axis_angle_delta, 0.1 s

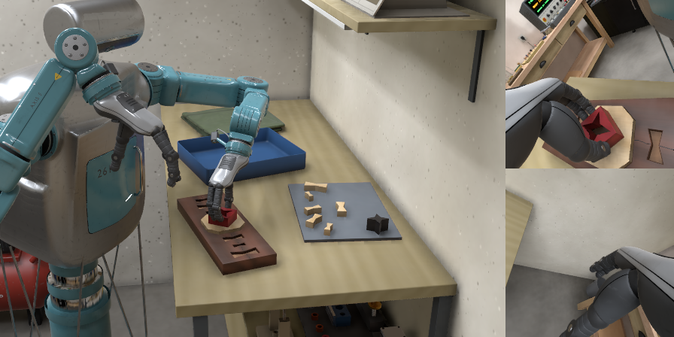R 462 -329 1154, 0 0 -100, 100 0 0, 96, tips 15 -12 123, 21 106 124, 4 106 125. L 400 79 884, 1 -3 -100, -2 100 -3, 46, tips 15 -15 124, 21 -76 125, 4 -77 125. Base. Camera 1051 -1198 1588, -38 84 -38, 91 41 1

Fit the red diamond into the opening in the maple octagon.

right position: 0.0 0.0 0.0
left position: 0.0 0.0 0.0; rotation: 0.41 0.91 0.00 0.1; gripper: 4.7; thumb: 0.0 0.1 0.0; index: 0.0 -0.1 0.0; middle: 0.0 -0.1 0.0
